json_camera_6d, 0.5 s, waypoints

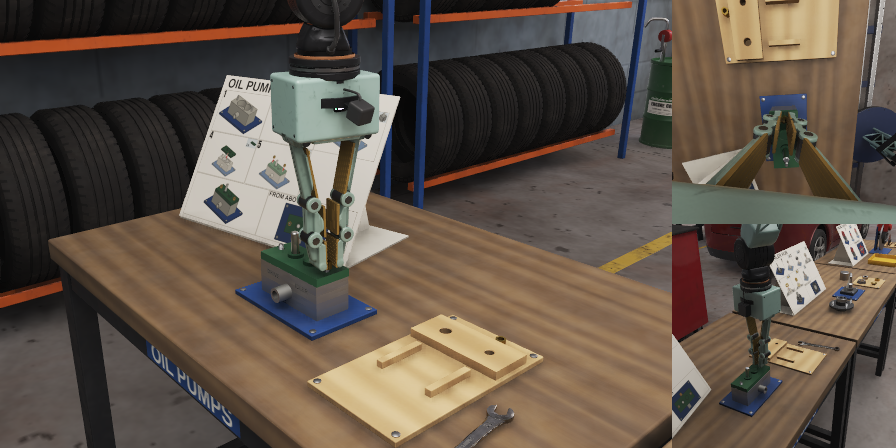R -13 36 957, 0 94 34, -88 17 -45, 12. Base. Camera 467, -1 -94 -34
{"arm": {"position": [-0.013, 0.036, 0.957], "rotation": [0.481, 0.297, -0.825, -0.876, 0.167, -0.451], "gripper": 0.012}, "base": [0.000, 0.000, 0.000]}

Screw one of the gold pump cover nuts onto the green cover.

{"arm": {"position": [-0.013, 0.037, 0.957], "rotation": [-0.315, 0.325, -0.892, -0.949, -0.104, 0.297], "gripper": 0.000}, "base": [0.000, 0.000, -0.001]}
